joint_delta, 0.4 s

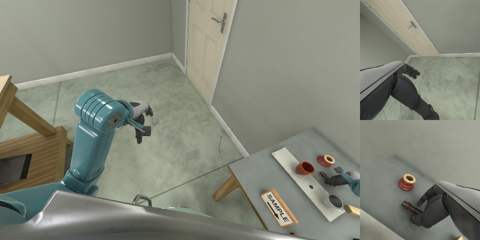R joints 1 32 24 67 20 -43 35, 380 -625 17, 18 11 -98, 53 -85 0, 16, tips 15 25 124, 15 69 125, 6 44 70. L joints 15 15 -19 143 5 -115 26, 368 180 268, 0 0 -100, -100 0 0, 96, tips 15 12 123, 21 -106 124, 4 -106 125. Torso joints 427. Base. Camera 107 12 676, 60 10 -80, 16 -99 0

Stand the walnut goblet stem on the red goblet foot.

R454524513439811630350499t500500500i500500500m500500503 L500500500500500500500500 B500500500
